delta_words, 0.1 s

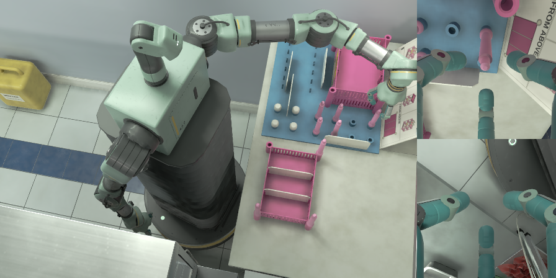R -452 1949 420, 1 100 8, 100 0 -1, 40, tips 0 -28 147, 24 14 147, -24 14 147. L 488 1397 701, -1 100 0, 91 0 41, 47, tips 0 32 147, 27 -16 146, -27 -16 147. Base. Camera 2428, -8 92 39, 100 8 0

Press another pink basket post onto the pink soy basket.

R right 0 tipaway 0 open 1t500500500m500500500 L down 7 tipaway 0 close 2t500498500i499501500m502501500 B500500500
